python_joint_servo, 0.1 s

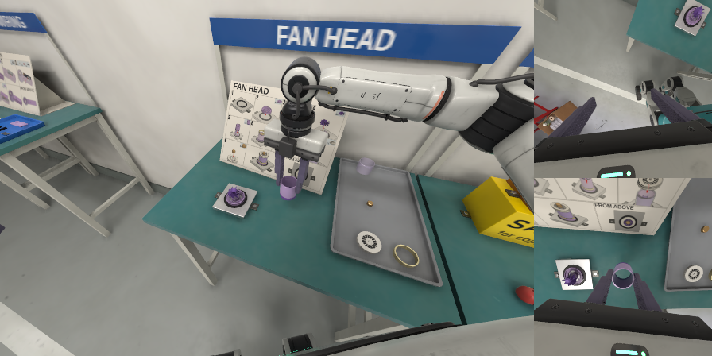R joints 97 32 -90 96 -84 93 -76, 469 -131 913, -1 0 -100, -64 -77 1, 47. L joints 9 123 17 117 131 -96 32, 304 356 1085, 0 0 -100, 0 -100 0, 128. Torso joints 299. Base. Head -10 45. Camera 150 -14 1270, 70 -12 -71, -17 -99 0
right.servo_j([1.687, 0.565, -1.571, 1.676, -1.461, 1.629, -1.329])
right.gripper.move(0.047)
left.servo_j([0.150, 2.143, 0.304, 2.034, 2.288, -1.683, 0.551])
left.gripper.move(0.128)
torso.move(0.299)
base.move(0.000, 0.000, 0.000)
head.move(-0.173, 0.785)

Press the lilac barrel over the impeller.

right.servo_j([1.701, 0.400, -1.579, 1.528, -1.453, 1.616, -1.313])
right.gripper.move(0.035)
left.servo_j([0.150, 2.140, 0.302, 2.036, 2.285, -1.681, 0.552])
torso.move(0.300)
